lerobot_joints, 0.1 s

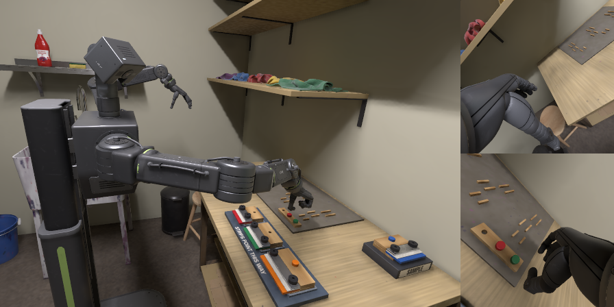R joints 89 41 -101 76 66 -50 45, 670 -235 87, -1 -1 -100, 100 3 -1, 18, tips 14 18 90, 14 60 91, 5 37 62, -8 34 55, -18 33 50. L joints 39 119 -16 109 114 -69 10, 379 449 372, 0 0 -100, -100 0 0, 81, tips 13 10 103, 18 -89 104, 3 -90 105, -11 -90 102, -24 -88 86. Torso joints 670. Base. Camera 95 -868 559, 39 87 -31, 92 -39 6
{"right_j1.pos": 89.2, "right_j2.pos": 40.8, "right_j3.pos": -100.9, "right_j4.pos": 75.9, "right_j5.pos": 66.4, "right_j6.pos": -49.9, "right_j7.pos": 44.8, "right_grip.pos": 22, "right_thumb_x.pos": 14.1, "right_thumb_y.pos": 18.3, "right_thumb_z.pos": 90.3, "right_index_x.pos": 14.0, "right_index_y.pos": 60.4, "right_index_z.pos": 91.2, "right_middle_x.pos": 5.2, "right_middle_y.pos": 36.9, "right_middle_z.pos": 62.0, "right_ring_x.pos": -8.3, "right_ring_y.pos": 33.7, "right_ring_z.pos": 55.5, "right_little_x.pos": -18.1, "right_little_y.pos": 33.0, "right_little_z.pos": 50.2, "left_j1.pos": 39.3, "left_j2.pos": 118.9, "left_j3.pos": -16.3, "left_j4.pos": 109.4, "left_j5.pos": 114.4, "left_j6.pos": -69.2, "left_j7.pos": 10.1, "left_grip.pos": 100, "left_thumb_x.pos": 12.6, "left_thumb_y.pos": 10.4, "left_thumb_z.pos": 103.3, "left_index_x.pos": 17.7, "left_index_y.pos": -89.1, "left_index_z.pos": 104.2, "left_middle_x.pos": 3.4, "left_middle_y.pos": -89.6, "left_middle_z.pos": 105.2, "left_ring_x.pos": -10.5, "left_ring_y.pos": -90.1, "left_ring_z.pos": 102.1, "left_little_x.pos": -23.6, "left_little_y.pos": -87.9, "left_little_z.pos": 85.7, "t1.pos": 670.1, "forward.pos": 0.0, "left.pos": 0.0, "turn_left.pos": 0.0}

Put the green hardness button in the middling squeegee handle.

{"right_j1.pos": 85.1, "right_j2.pos": 36.1, "right_j3.pos": -101.5, "right_j4.pos": 69.9, "right_j5.pos": 64.2, "right_j6.pos": -45.5, "right_j7.pos": 45.6, "right_grip.pos": 21, "right_thumb_x.pos": 14.1, "right_thumb_y.pos": 18.3, "right_thumb_z.pos": 90.3, "right_index_x.pos": 14.0, "right_index_y.pos": 60.4, "right_index_z.pos": 91.1, "right_middle_x.pos": 5.2, "right_middle_y.pos": 36.9, "right_middle_z.pos": 62.1, "right_ring_x.pos": -8.3, "right_ring_y.pos": 33.6, "right_ring_z.pos": 55.5, "right_little_x.pos": -17.9, "right_little_y.pos": 33.0, "right_little_z.pos": 50.3, "left_j1.pos": 39.3, "left_j2.pos": 118.9, "left_j3.pos": -16.1, "left_j4.pos": 109.3, "left_j5.pos": 114.6, "left_j6.pos": -69.3, "left_j7.pos": 10.0, "left_grip.pos": 100, "left_thumb_x.pos": 12.6, "left_thumb_y.pos": 10.4, "left_thumb_z.pos": 103.3, "left_index_x.pos": 17.7, "left_index_y.pos": -89.1, "left_index_z.pos": 104.2, "left_middle_x.pos": 3.4, "left_middle_y.pos": -89.6, "left_middle_z.pos": 105.2, "left_ring_x.pos": -10.5, "left_ring_y.pos": -90.1, "left_ring_z.pos": 102.1, "left_little_x.pos": -23.6, "left_little_y.pos": -87.9, "left_little_z.pos": 85.7, "t1.pos": 669.1, "forward.pos": 0.0, "left.pos": 0.0, "turn_left.pos": 0.0}
